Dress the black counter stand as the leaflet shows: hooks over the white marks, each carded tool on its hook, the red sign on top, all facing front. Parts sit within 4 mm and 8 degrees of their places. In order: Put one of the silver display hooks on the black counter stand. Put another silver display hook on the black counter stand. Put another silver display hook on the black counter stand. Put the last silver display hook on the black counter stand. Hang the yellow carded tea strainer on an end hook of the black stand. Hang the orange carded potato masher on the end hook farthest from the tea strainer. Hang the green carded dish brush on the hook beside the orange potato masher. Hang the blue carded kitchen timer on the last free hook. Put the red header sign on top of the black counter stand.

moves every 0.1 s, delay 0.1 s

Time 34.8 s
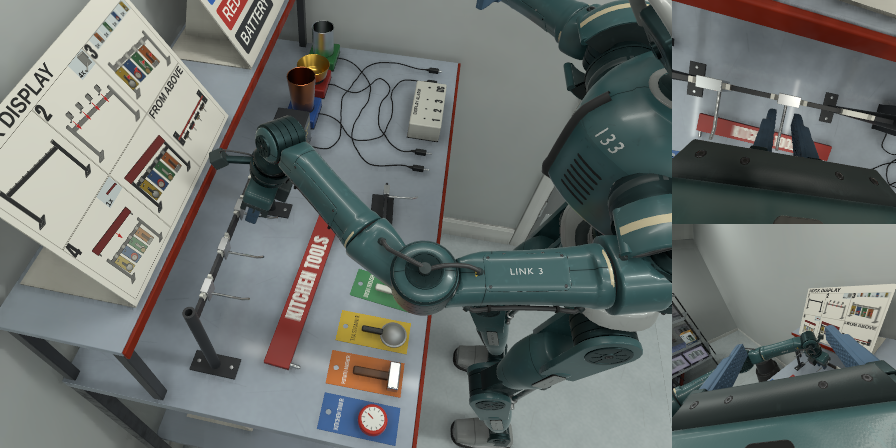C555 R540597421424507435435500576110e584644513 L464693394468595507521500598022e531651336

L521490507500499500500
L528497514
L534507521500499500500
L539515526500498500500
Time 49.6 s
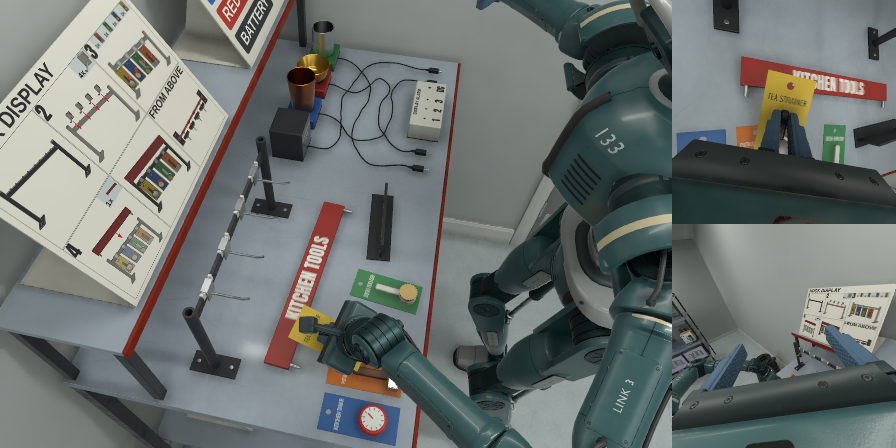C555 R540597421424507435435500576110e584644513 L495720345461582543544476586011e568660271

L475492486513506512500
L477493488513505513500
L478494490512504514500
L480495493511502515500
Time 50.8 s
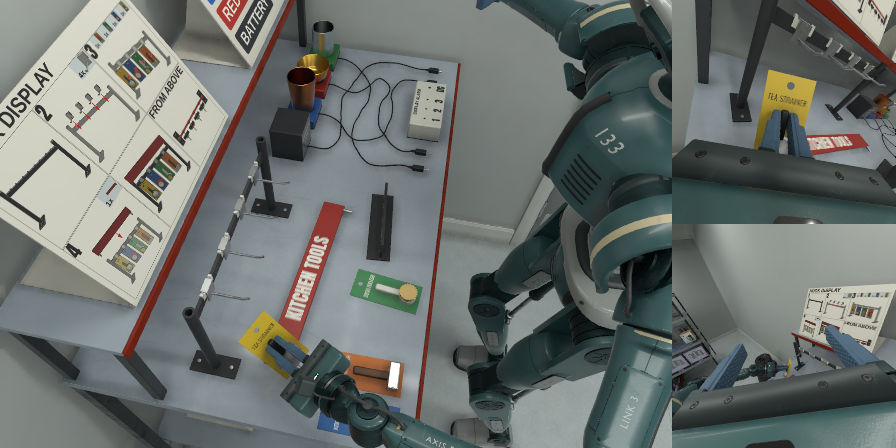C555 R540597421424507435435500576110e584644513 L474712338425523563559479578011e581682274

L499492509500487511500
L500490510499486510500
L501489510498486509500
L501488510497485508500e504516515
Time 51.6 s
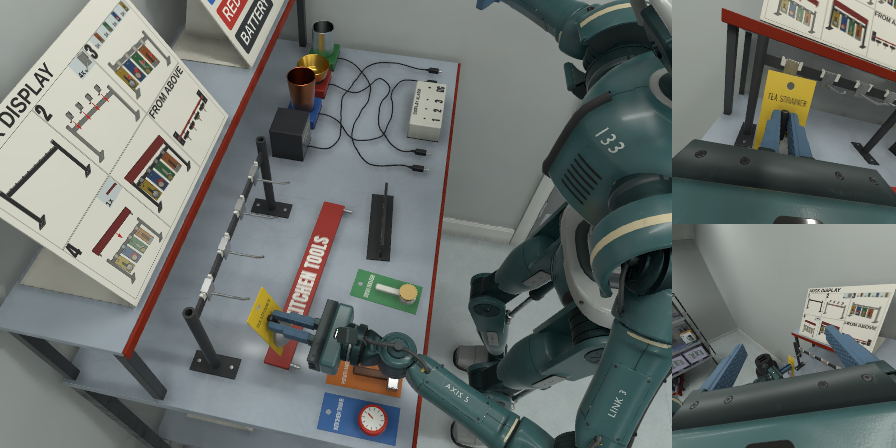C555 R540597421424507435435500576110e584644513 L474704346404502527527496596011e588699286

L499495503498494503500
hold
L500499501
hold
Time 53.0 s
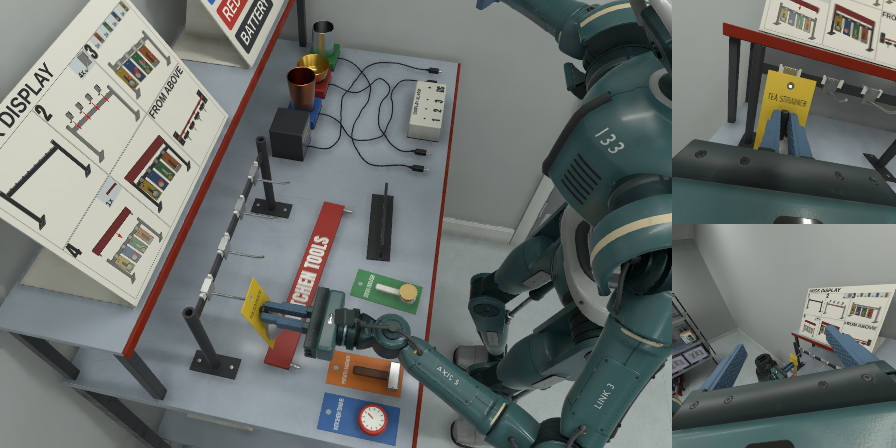C555 R540597421424507435435500576110e584644513 L470703348402500520520500598011e584702292

L495502502
L495502501
L495503500500500501500
L495503501
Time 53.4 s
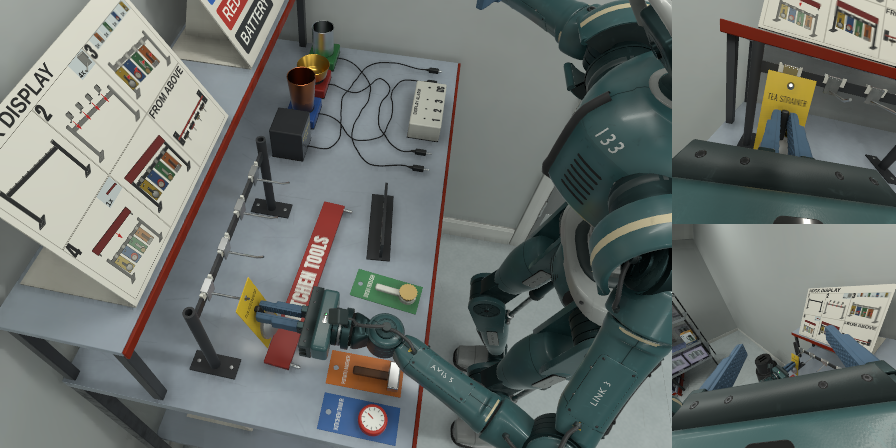C555 R540597421424507435435500576110e584644513 L468704349402499520520500598011e583702294

L496503501500500501500
L495502501
L495501501500500501500
L494500501
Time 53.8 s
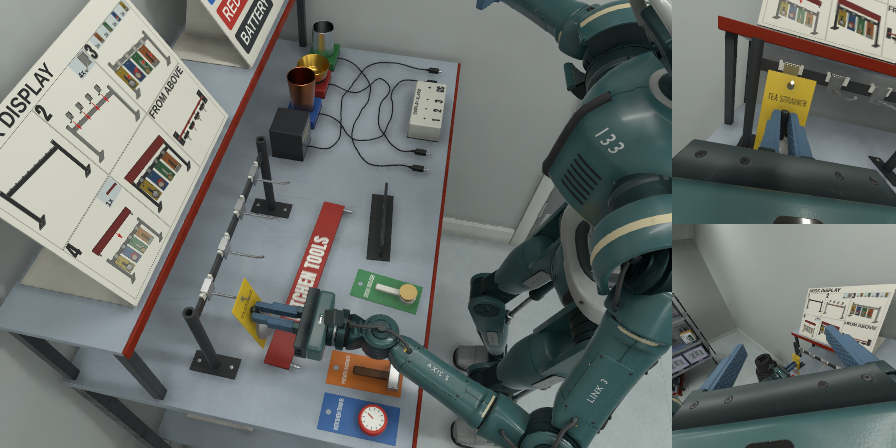C555 R540597421424507435435500576110e584644513 L466705349402498520520501598011e582704296

L494500501501500501500
L494500501500499502500
L495501501
L495501502500500501500
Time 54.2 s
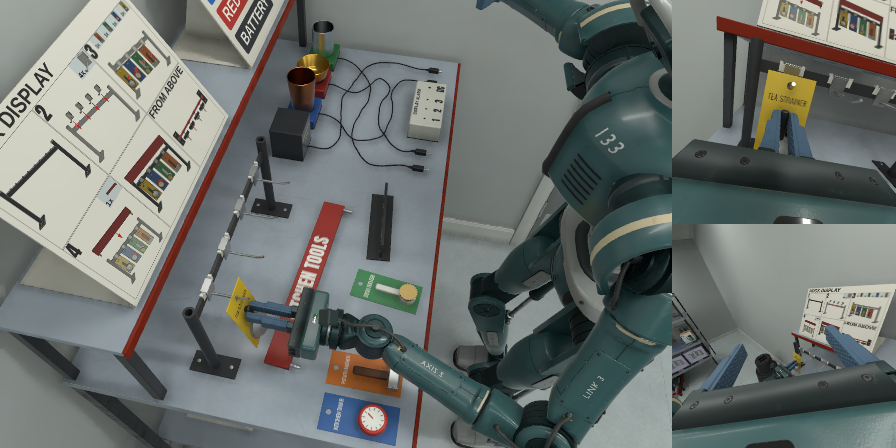C555 R540597421424507435435500576110e584644513 L463705350402496519519501598011e581705300

L494501501501500501500
L494501501501500502500
L495501501
L496501501
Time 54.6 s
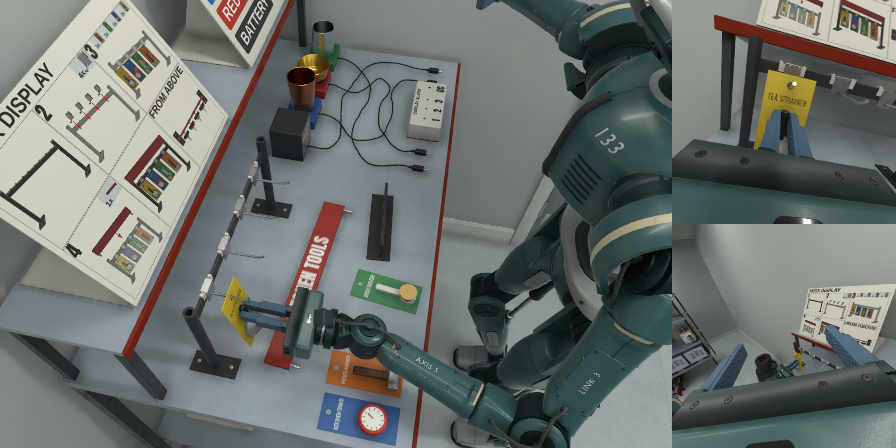C555 R540597421424507435435500576110e584644513 L461705350402494519519500598011e580707303

L496500501
hold
hold
hold
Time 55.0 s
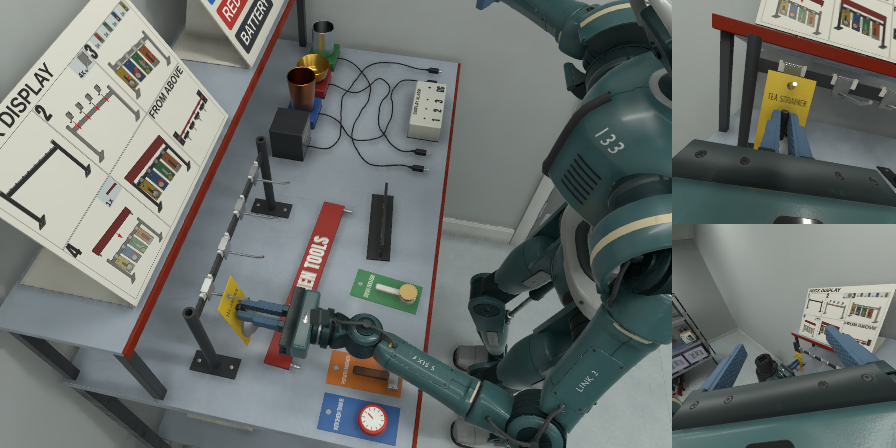C555 R540597421424507435435500576110e584644513 L460705351402493519519501598011e580707304

L500500500500500501519
hold
hold
hold
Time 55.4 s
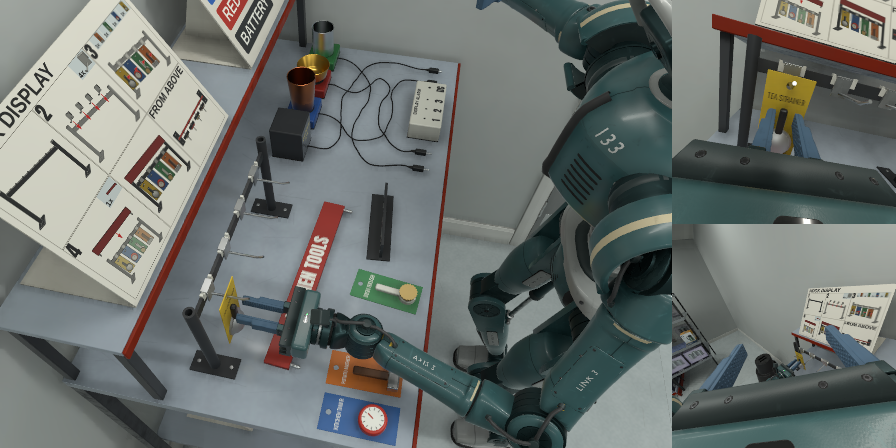C555 R540597421424507435435500576110e584644513 L460705351402493519519501598029e580707305

hold
L503500499500500499500
L508500498499500498500
L514501497499500496500
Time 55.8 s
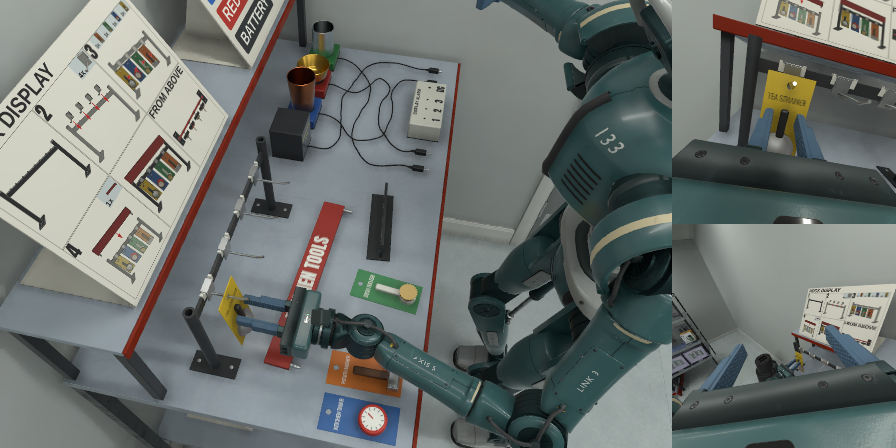C555 R540597421424507435435500576110e584644513 L461705350402494519519501598030e580707302

L519502496499500494504
L522504494499500492500
L523507494498500490503
L521509495498500487500
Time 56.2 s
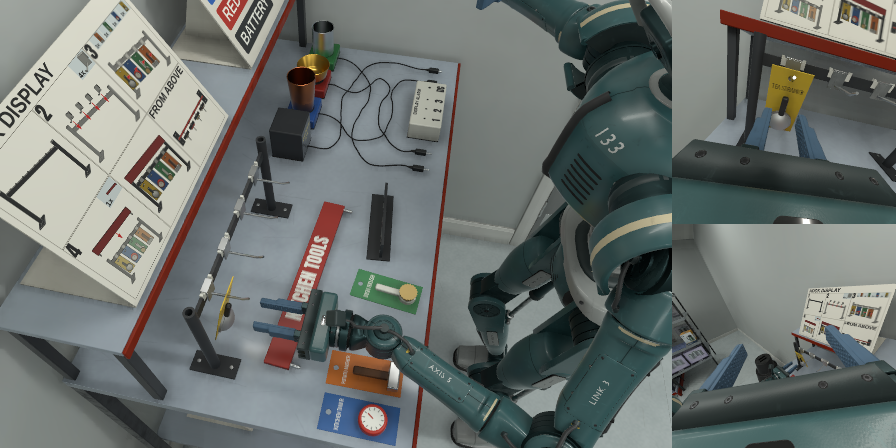C555 R540597421424507435435500576110e584644513 L470707348402505519519501598037e583701291

L520512495498500484500
L518513495497500482500
L518513495497500482500
L518512495497499481500
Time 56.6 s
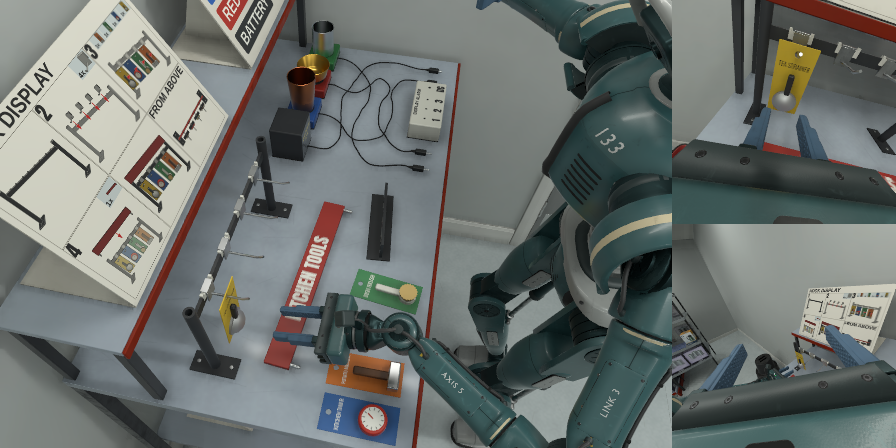C555 R540597421424507435435500576110e584644513 L477712346405527518519500598037e581693283

L519512495497499481500
L519511494497500481500
L519511494497500482500
L520509494496500482500
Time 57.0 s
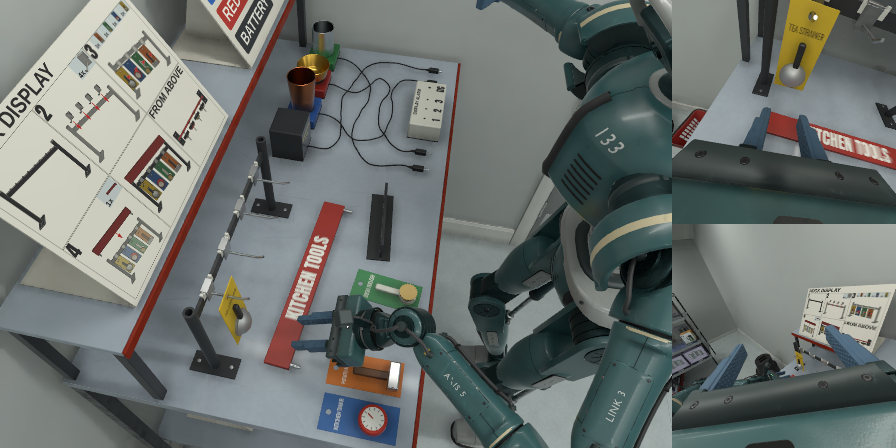C555 R540597421424507435435500576110e584644513 L486716343416552515518499598037e578684277

L520509495496500481500
L520508494497500481500
L521508494497499481500
L522507493496499481500
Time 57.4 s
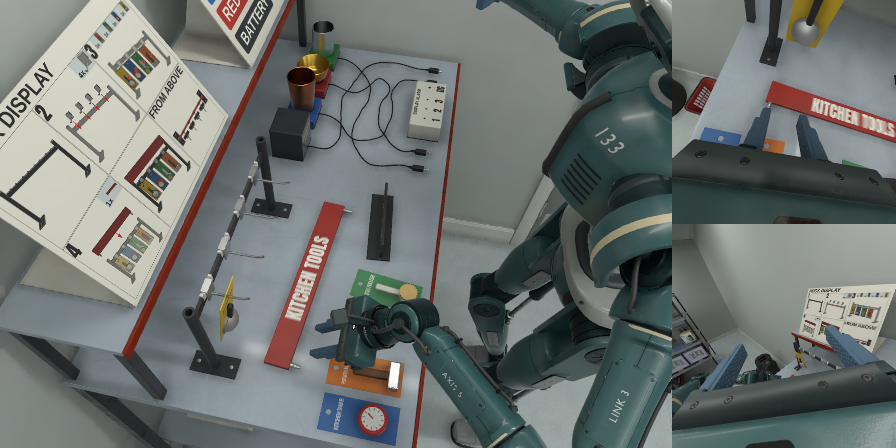C555 R540597421424507435435500576110e584644513 L494720341433573512517500599037e575678274

L521506494496500482500
L521506493497500482500
L521506493497500481500
L522505492497500481500
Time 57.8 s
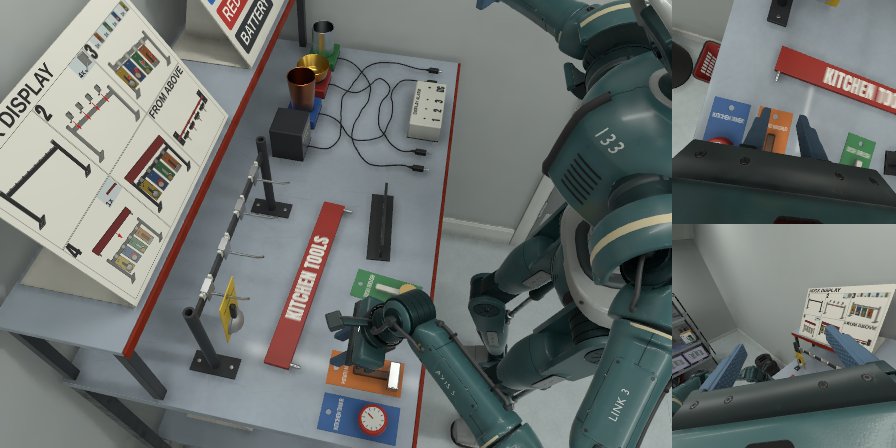C555 R540597421424507435435500576110e584644513 L505723338458591507516500599037e572674274

L521503493497500482500
L519502493497500484500
L516502495497501486500
L512502496498500490500
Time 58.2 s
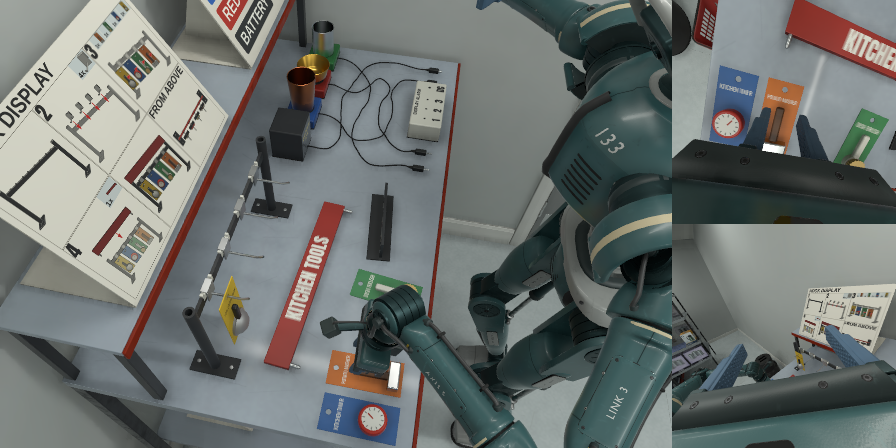C555 R540597421424507435435500576110e584644513 L512724335478598504516500599037e571673275

L507501497499500494500
L504500499500500497500
hold
hold
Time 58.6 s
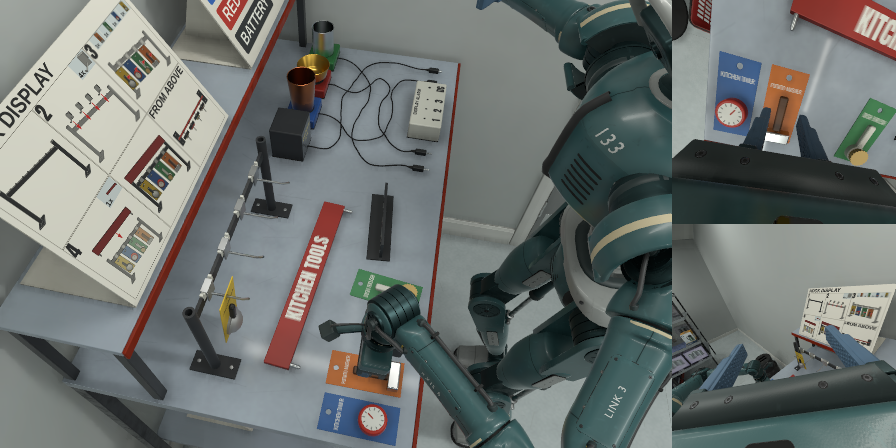C555 R540597421424507435435500576110e584644513 L515724334486599503517500599037e570673275

hold
hold
hold
hold
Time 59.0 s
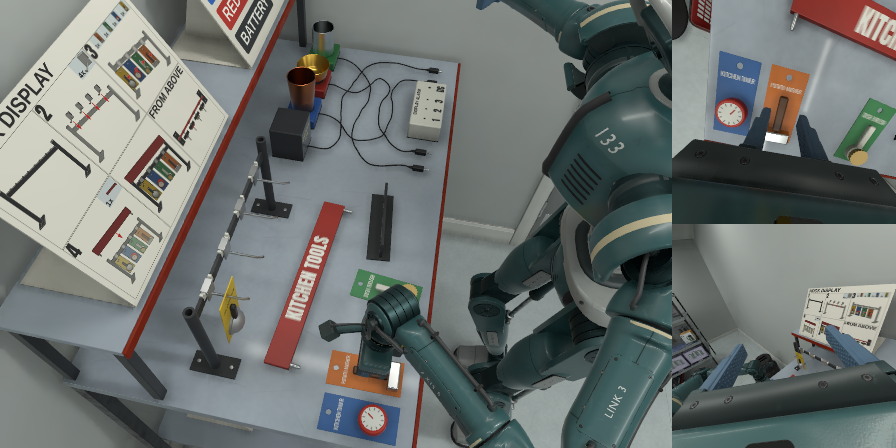C555 R540597421424507435435500576110e584644513 L515724334486599503517500599037e570673275

hold
L499503500
L499507499
L499513499499501500500
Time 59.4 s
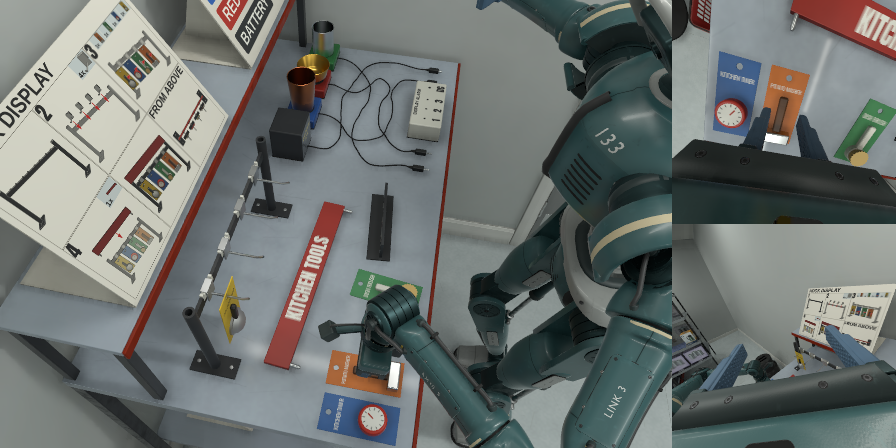C555 R540597421424507435435500576110e584644513 L515725334486599503517500599037e570673275

L499518499
L499520499500501500500
L498520498
L499517499
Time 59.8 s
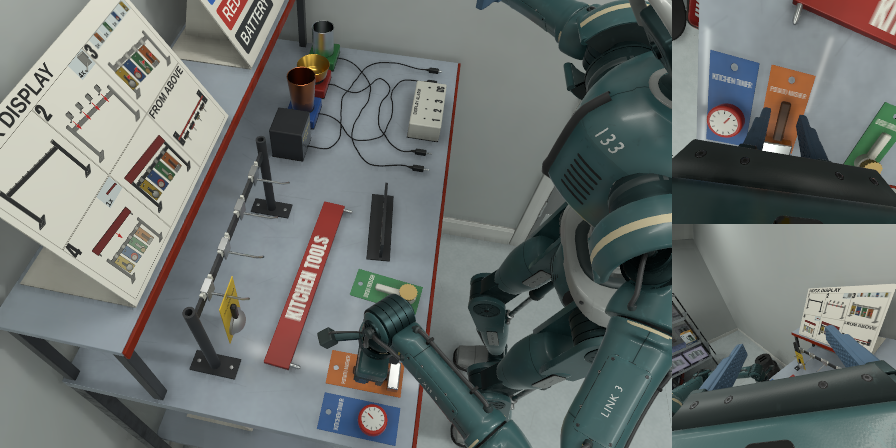C555 R540597421424507435435500576110e584644513 L514732334486599502518500598037e570675276

L500513500
L500508500
L500505500
hold
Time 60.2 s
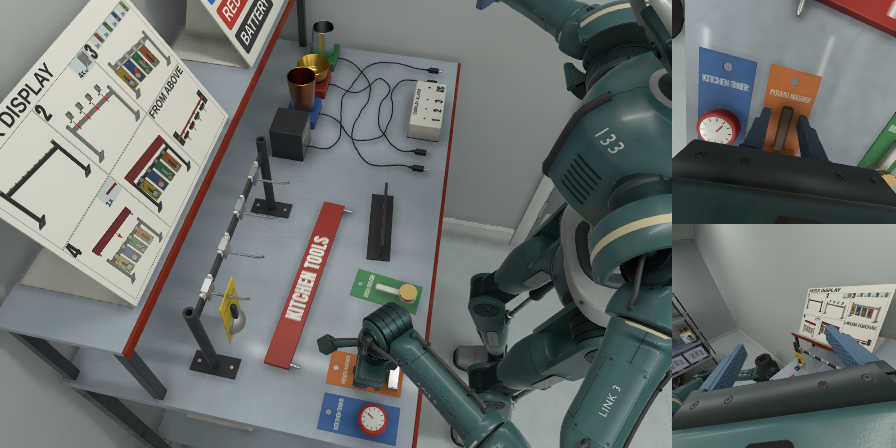C555 R540597421424507435435500576110e584644513 L514737334486599502518500598037e571677277

L500501500
L500500500500500500473
hold
hold
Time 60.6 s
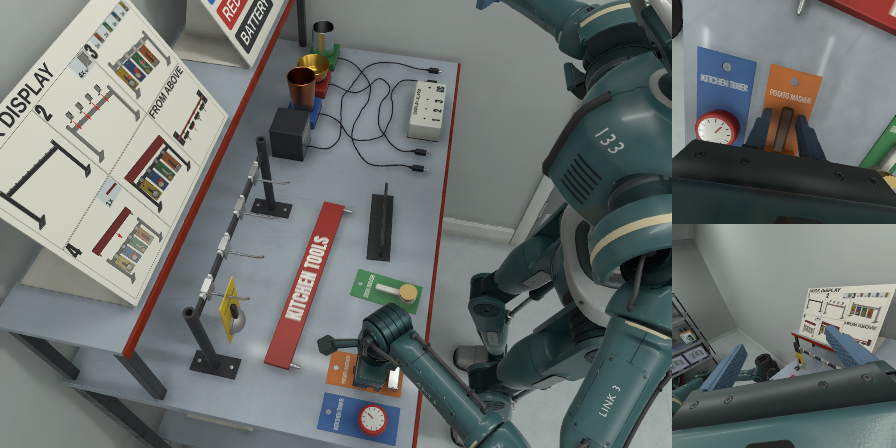C555 R540597421424507435435500576110e584644513 L514738334486599502518500598025e571677277

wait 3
L500500500500500500494
L500498500
L500495501
L498490504500500501500
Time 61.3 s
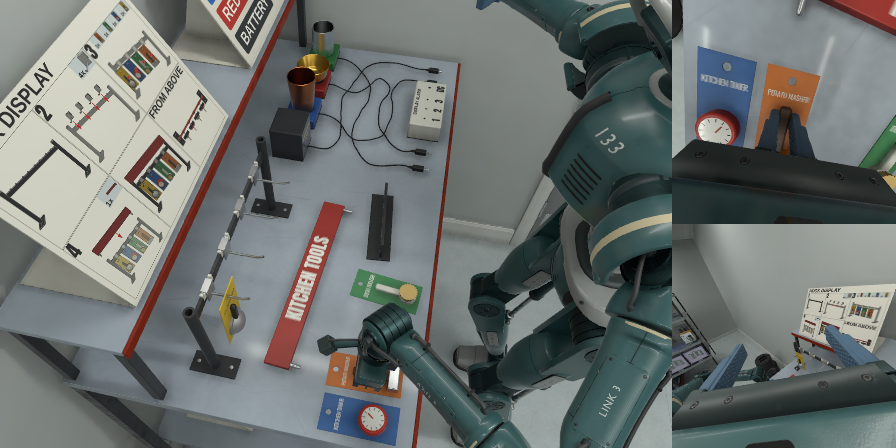C555 R540597421424507435435500576110e584644513 L514738334486599502518500598015e571677277

L496486508501500503500
L493483516501500507500
L490482523501500510500
L488482532502500513500e492512514
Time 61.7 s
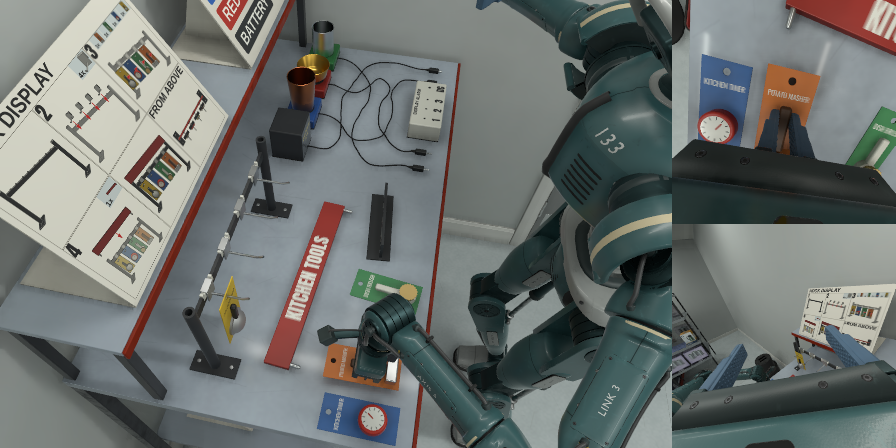C555 R540597421424507435435500576110e584644513 L512732337481598503518500598015e570677277

L485483538503499516500
L484484540503499518500
L485485540502499518500
L486485541503500518500
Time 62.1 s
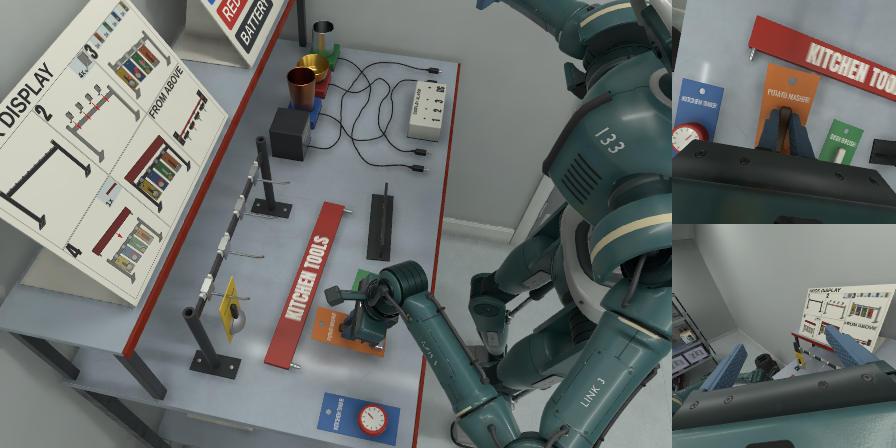C555 R540597421424507435435500576110e584644513 L507725352460592506517501599015e565682284

L486486540503500518500
L486486538503500518500
L487487537503500518500
L488487536504500518500
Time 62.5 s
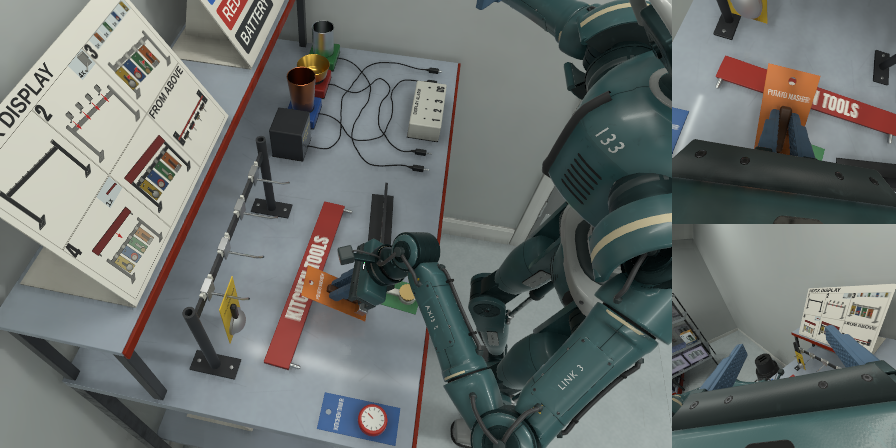C555 R540597421424507435435500576110e584644513 L500719369438578509516502599015e561689295

L489487537504500518500
L489487535504500518500
L489487535504501518500
L490487534503501518500
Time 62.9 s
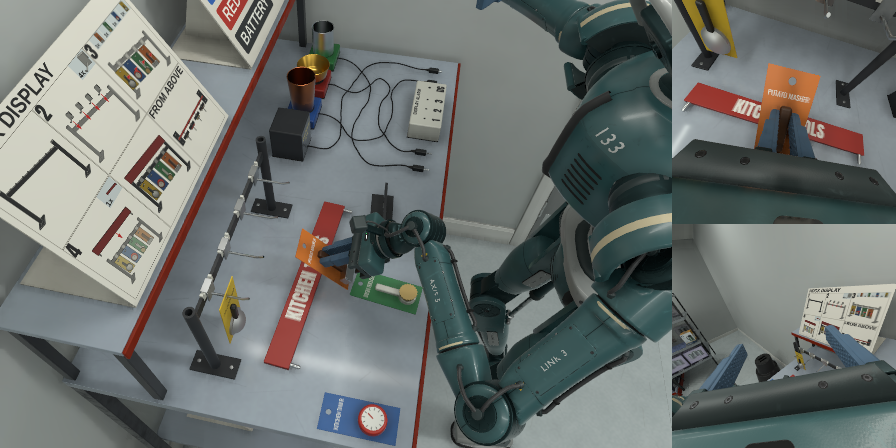C555 R540597421424507435435500576110e584644513 L495714384420558512516501599015e559694307

L490487534503501518500
L490487533504501517500
L490487532504502517500
L491488528503502516500
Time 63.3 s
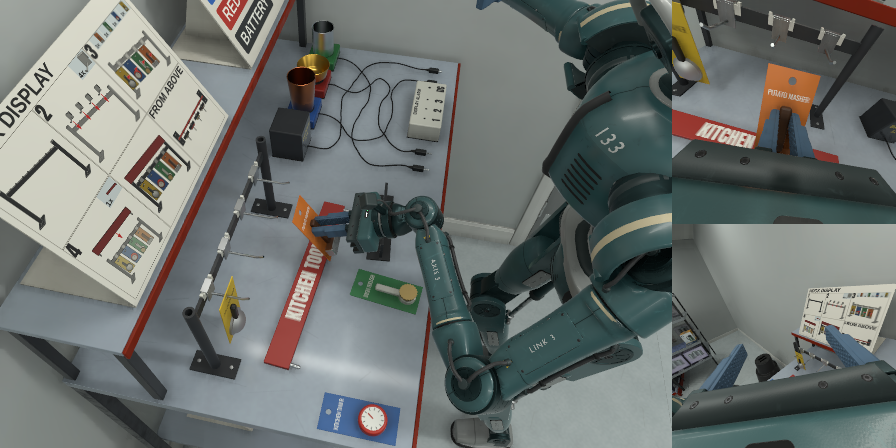C555 R540597421424507435435500576110e584644513 L491709399408535516517500599015e557698318

L492490524503502513500
L494493517502501509500
L496496510501501506500
hold
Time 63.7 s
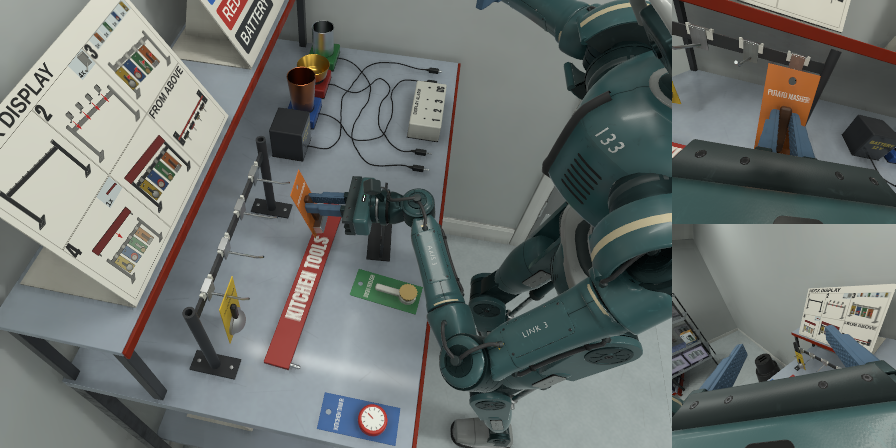C555 R540597421424507435435500576110e584644513 L487705409403517519519500598015e557699326

L500499501
L500500500
hold
hold
hold
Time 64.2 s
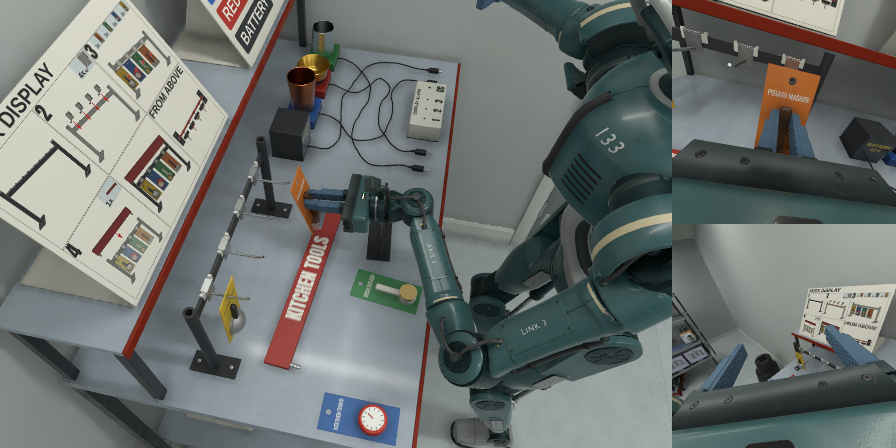C555 R540597421424507435435500576110e584644513 L487704410403514520520500598015e556699327

L499500500
L497501500
L496501500
L495501501
L495501502499500500500
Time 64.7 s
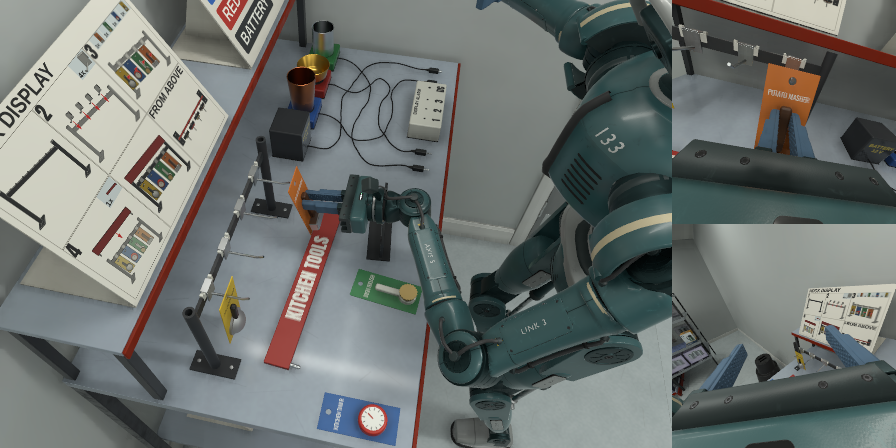C555 R540597421424507435435500576110e584644513 L485705410403514519520500598015e556699327

L494501502
L494501501
L495500501
L495501501
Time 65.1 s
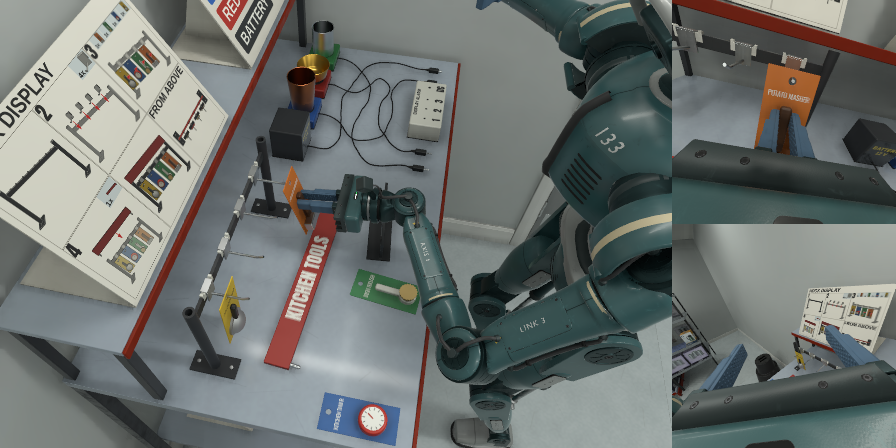C555 R540597421424507435435500576110e584644513 L483705410403514519520501598015e555698328

L495502501
L495503501
L495503502500500501500
L495503501
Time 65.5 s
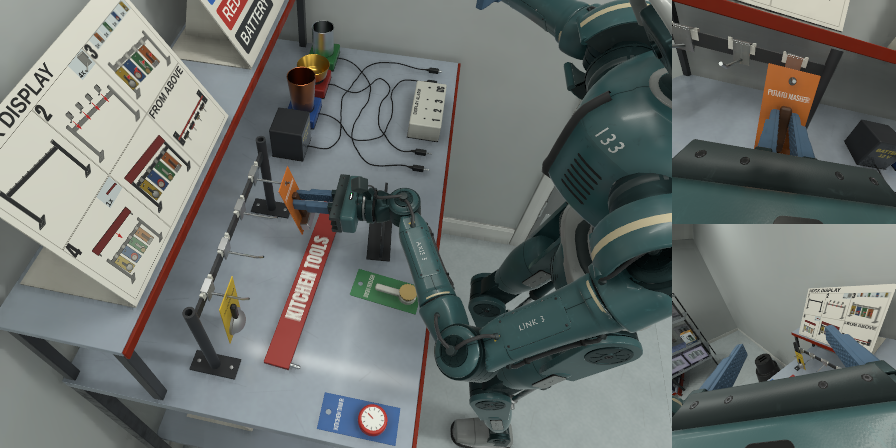C555 R540597421424507435435500576110e584644513 L481706411403514519520501598015e555698329

L495502501500500501500
L495502501
L495502501501500501500
L495501501
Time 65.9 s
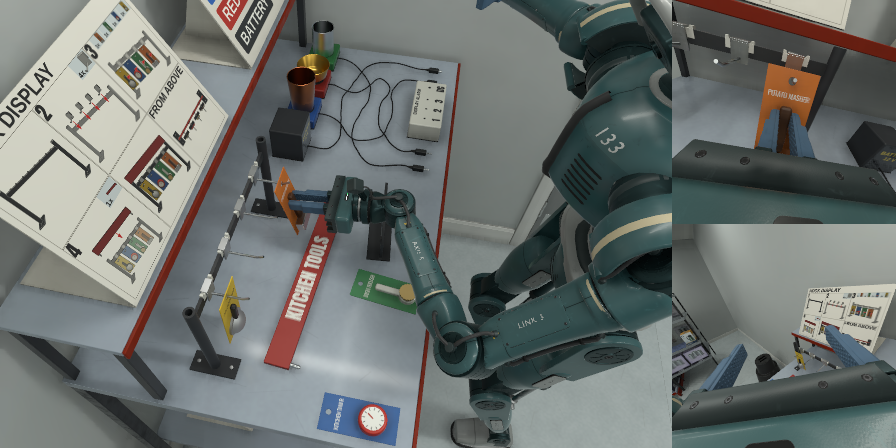C555 R540597421424507435435500576110e584644513 L478707411403513519519501598015e555697330

L495500501500500502500
L495500502
L494501502500500501500
L494500501501500501500
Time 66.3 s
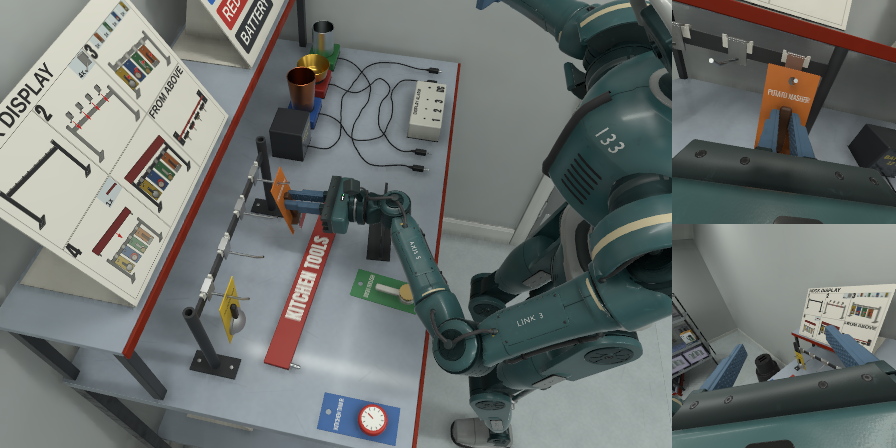C555 R540597421424507435435500576110e584644513 L476708412402511519519501598015e554697331

L494500501
L494500501500500502500
L495500501
L496501501500500501500
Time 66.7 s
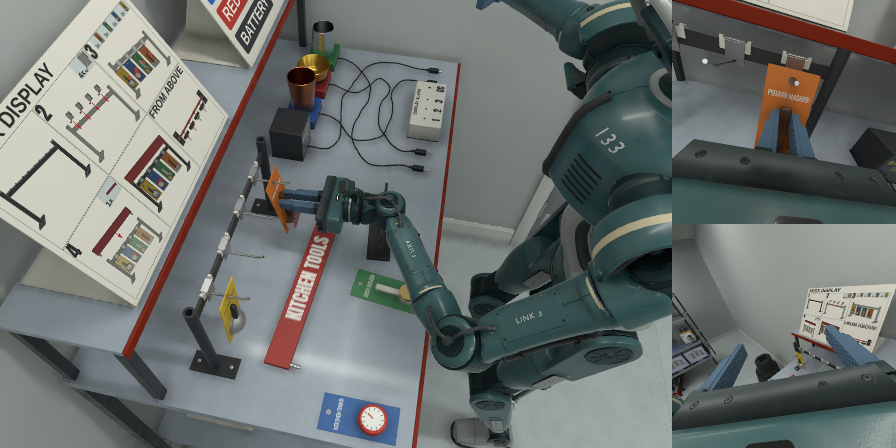C555 R540597421424507435435500576110e584644513 L473708412402508519519501598015e554697333

L497500501
hold
hold
L500500499500500500519
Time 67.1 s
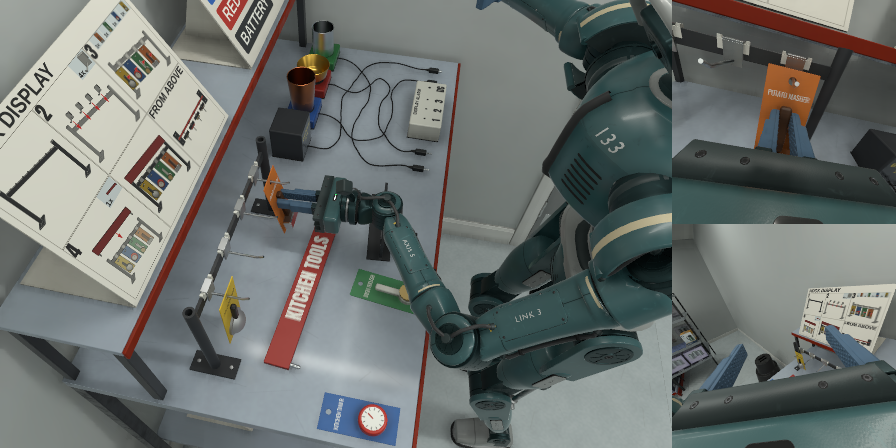C555 R540597421424507435435500576110e584644513 L473708413402508519519501598015e553696333

hold
hold
hold
hold
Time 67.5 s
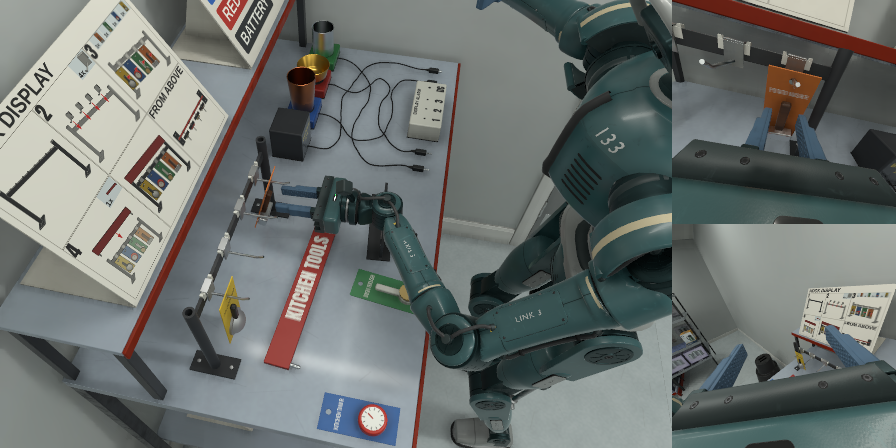C555 R540597421424507435435500576110e584644513 L473707413402508519519501598034e553696333

L502500500
L505500499
L511500498
L516499497
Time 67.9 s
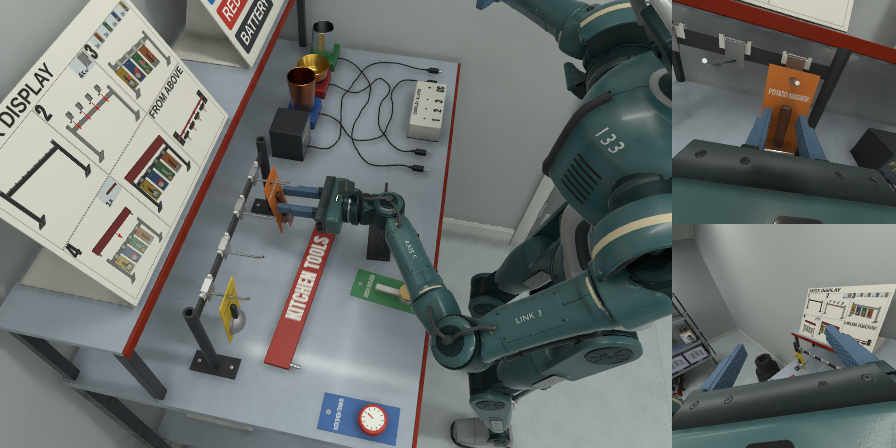C555 R540597421424507435435500576110e584644513 L474708412402508519519501598034e554697333

L520500495500500499500
L522501492499500496500
L521504489499501492500
L519508487498502489500
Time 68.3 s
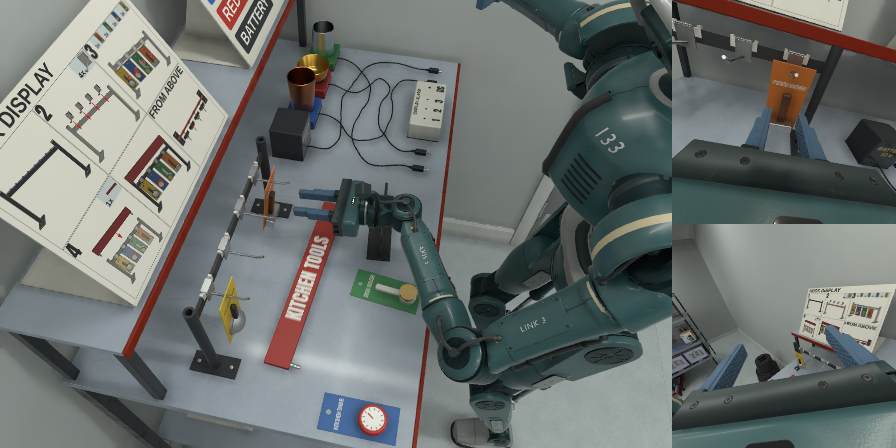C555 R540597421424507435435500576110e584644513 L483708410403512520520501598034e556699328

L518511484497502486500
L518512483497502484500
L518512483497502483500
L518512483496503483500
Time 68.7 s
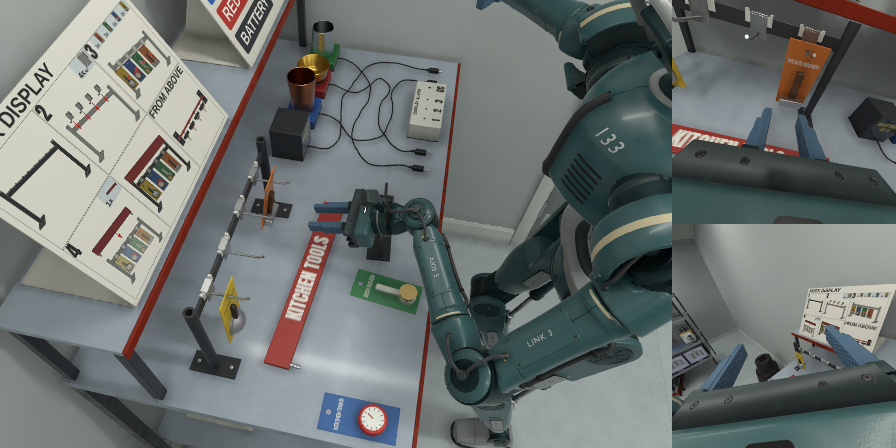C555 R540597421424507435435500576110e584644513 L491712403408533522523500597034e558699320

L519512483496502482500
L520511482496502482500
L521510482496502482500
L522510482495501482500
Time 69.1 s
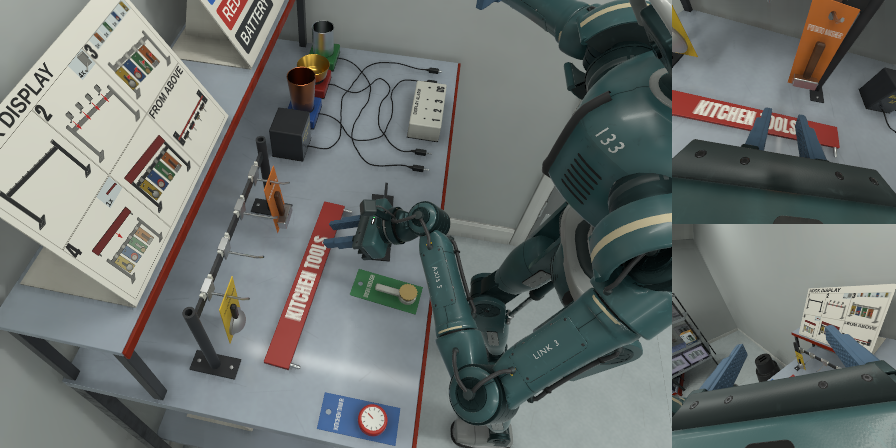C555 R540597421424507435435500576110e584644513 L499717396421557522526499596034e558697312

L522509483495501483500
L522509484495501483500
L523508484495501482500
L524507483494501482500
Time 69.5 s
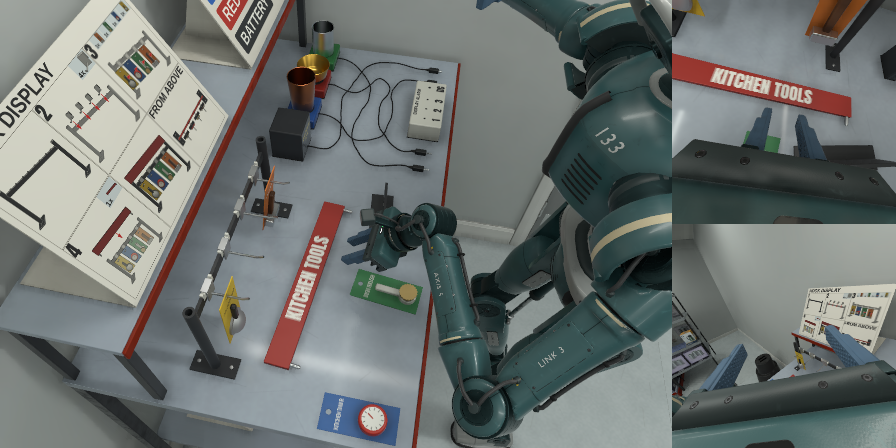C555 R540597421424507435435500576110e584644513 L509721389438576519527499596034e558694307

L524506483494500482500
L525505484494500483500
L523505486495500484500
L520504487495501486500
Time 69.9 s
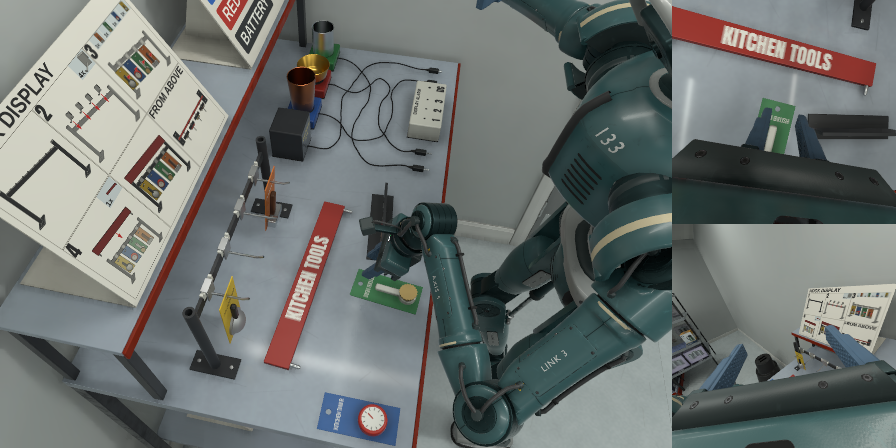C555 R540597421424507435435500576110e584644513 L521723381462592512528500596034e558692304

L516503490496501489500
L511502494497500492500
L506501497
hold
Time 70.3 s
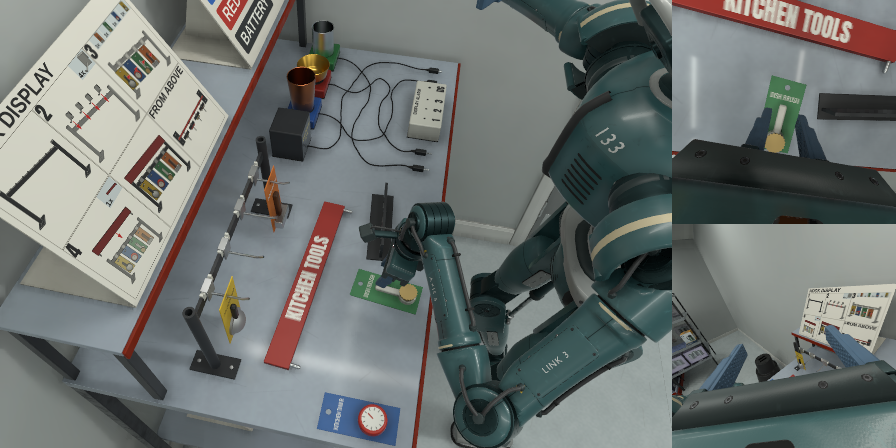C555 R540597421424507435435500576110e584644513 L526724378473596508528500596034e558692304

hold
hold
hold
hold
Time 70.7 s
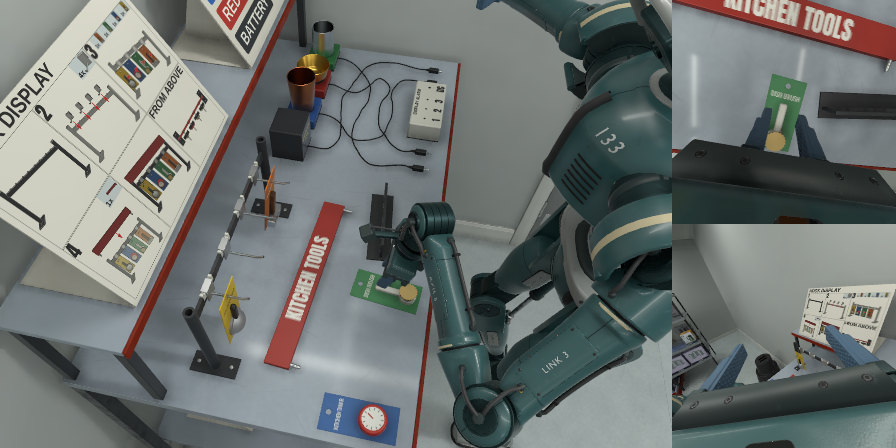C555 R540597421424507435435500576110e584644513 L526724378473596508528500596034e558692304

hold
hold
hold
hold
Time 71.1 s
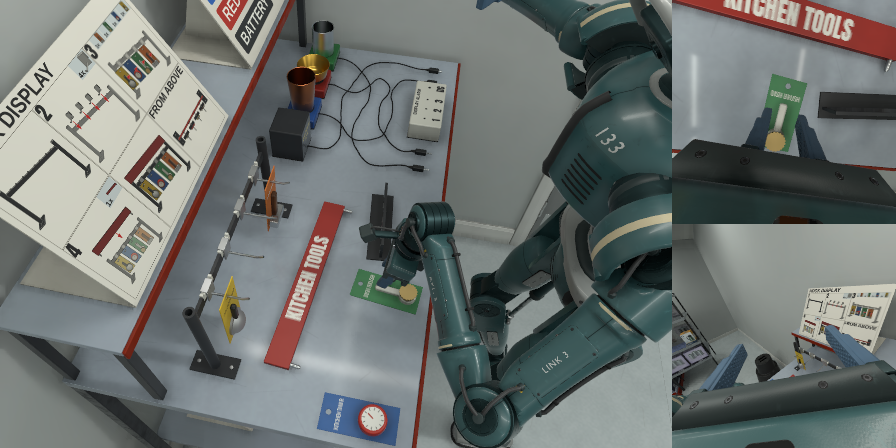C555 R540597421424507435435500576110e584644513 L526724378473596508528500596034e558692304

hold
hold
hold
hold
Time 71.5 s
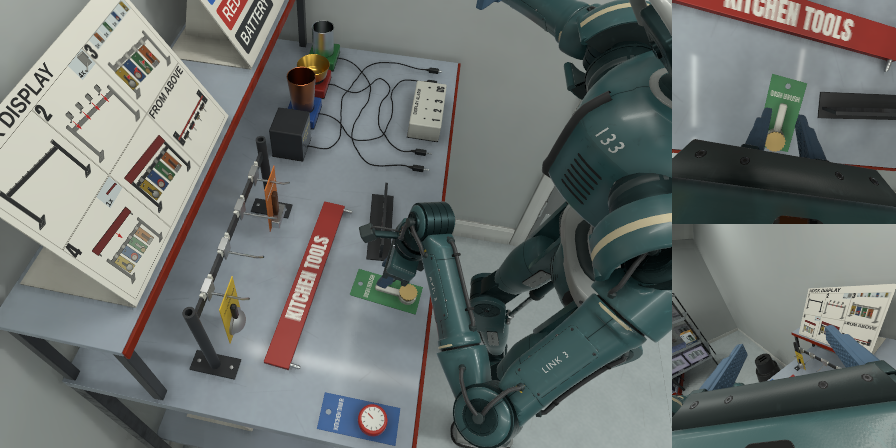C555 R540597421424507435435500576110e584644513 L526724378473596508528500596034e558692304

hold
hold
hold
L500501499
L500504499
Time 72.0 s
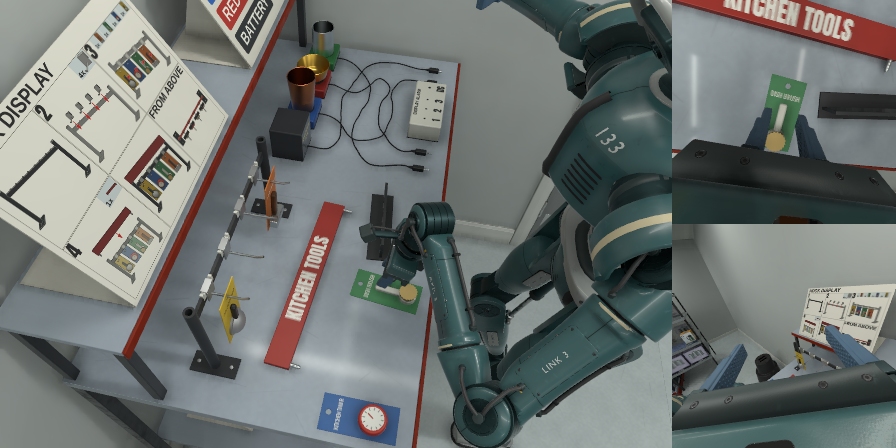C555 R540597421424507435435500576110e584644513 L526724378473596508528500596034e558692304

L500507500
L500512500500501499500
L499517500500502499500
L499520499
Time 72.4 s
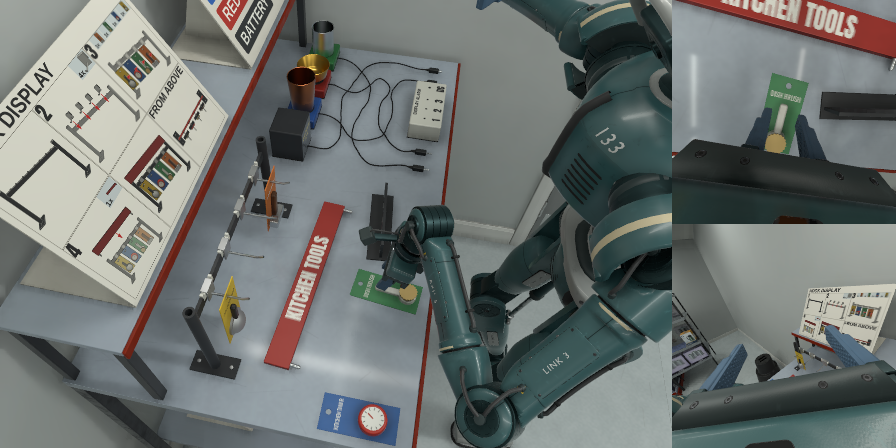C555 R540597421424507435435500576110e584644513 L526728378474596508529500596034e559693303

L499521499500501500500
L500518499
L500513500
L500508500
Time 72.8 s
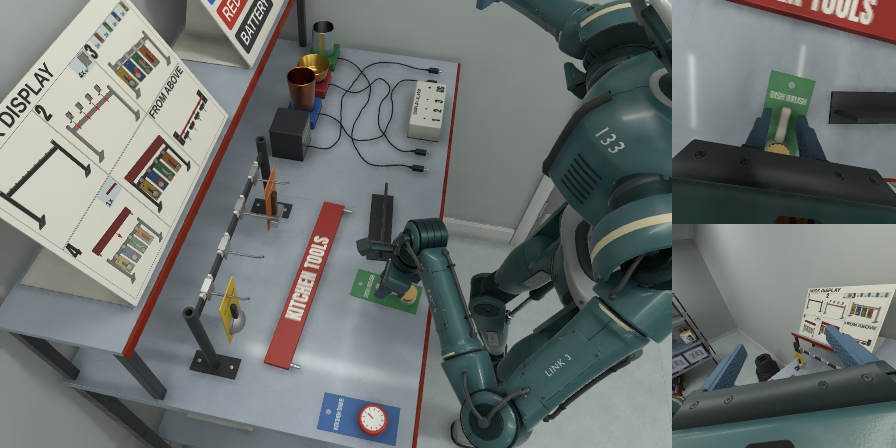C555 R540597421424507435435500576110e584644513 L525736377474596508530500595034e561694302

L500505500e504504500
L500503500
hold
hold
